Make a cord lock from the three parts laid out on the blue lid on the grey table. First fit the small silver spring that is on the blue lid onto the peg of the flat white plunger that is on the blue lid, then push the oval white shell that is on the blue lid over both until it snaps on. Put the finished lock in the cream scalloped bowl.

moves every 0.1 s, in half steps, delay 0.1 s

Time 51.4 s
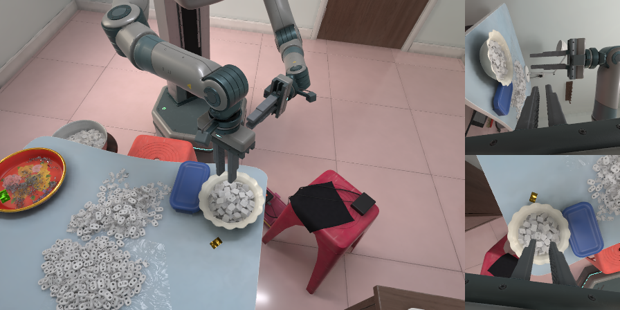C553 R503656350504599490422510561027e439596417 L518648390438500422500400500014e565663526

hold
hold
hold
hold
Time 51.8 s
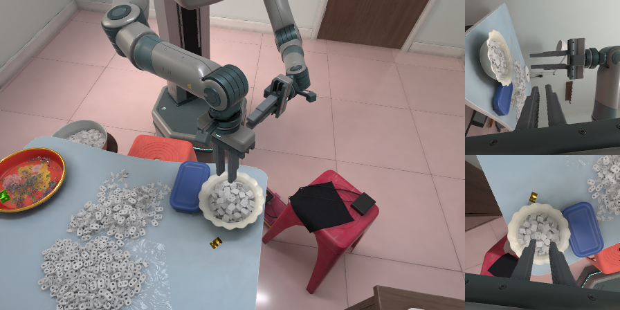C553 R503656350504599490422510561027e439596417 L518648390438500422500400500014e565663526

hold
hold
hold
hold
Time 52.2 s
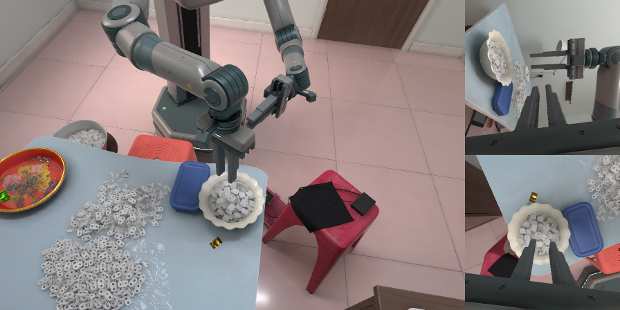C553 R503656350504599490422510561027e439596417 L518648390438500422500400500014e565663526

hold
hold
hold
hold
hold
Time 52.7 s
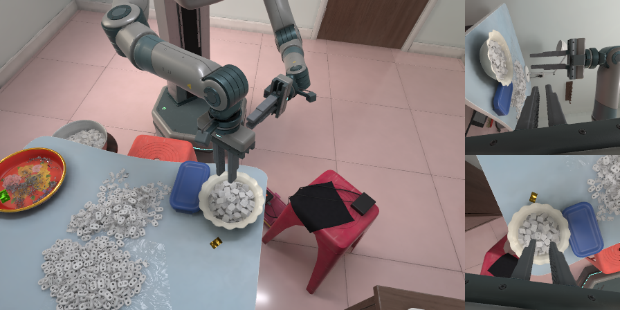C553 R503656350504599490422510561027e439596417 L518648390438500422500400500014e565663526

hold
hold
hold
hold
